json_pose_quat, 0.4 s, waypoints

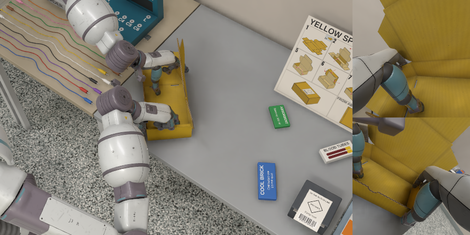R 613 -67 51, 8 -1 -100, 95 -29 8, 64, tips 21 0 153, 21 116 155, 8 53 91. L 733 122 34, 25 -15 -96, -94 -26 -20, 79, tips 24 11 151, 22 -123 155, 9 -54 93. Base. Camera 326 -899 1483, 21 50 -84, 92 -39 0
{"right": {"position": [0.613, -0.067, 0.051], "rotation": [0.029, 0.802, 0.596, 0.030], "gripper": 0.064, "thumb": [0.021, 0.000, 0.153], "index": [0.021, 0.116, 0.155], "middle": [0.008, 0.053, 0.091]}, "left": {"position": [0.733, 0.122, 0.034], "rotation": [0.019, -0.782, 0.606, -0.145], "gripper": 0.079, "thumb": [0.024, 0.011, 0.151], "index": [0.022, -0.123, 0.155], "middle": [0.009, -0.054, 0.093]}, "base": [0.000, 0.000, 0.000]}

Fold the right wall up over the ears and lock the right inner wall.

{"right": {"position": [0.612, -0.070, 0.037], "rotation": [0.024, 0.817, 0.577, 0.013], "gripper": 0.066, "index": [0.006, 0.115, 0.152], "middle": [0.008, 0.057, 0.104]}, "left": {"position": [0.736, 0.124, 0.019], "rotation": [0.031, -0.783, 0.601, -0.154], "gripper": 0.064, "thumb": [0.025, 0.009, 0.152], "index": [0.019, -0.112, 0.157], "middle": [0.008, -0.056, 0.095]}}
